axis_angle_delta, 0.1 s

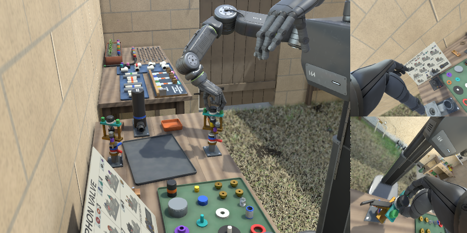R 441 -205 1049, 0 2 -100, -88 47 2, 29, tips 13 18 104, 20 60 105, 5 60 105, -8 34 56, -18 32 50. L 543 339 1389, 0 0 -100, -100 0 0, 81, tips 13 10 103, 18 -89 104, 3 -90 105, -11 -90 102, -24 -88 86. Base. Camera 904 849 1522, -26 -88 -40, -96 29 -3

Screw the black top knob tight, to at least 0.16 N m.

right position: 0.1 -0.3 0.1; rotation: -0.08 -0.02 1.00 13.1; gripper: 2.9; thumb: 0.0 0.0 0.0; middle: 0.0 0.0 0.0; ring: -0.1 0.0 0.0; little: 0.0 0.0 0.0
left position: -0.1 0.2 0.0
base: 0.0 0.0 0.0
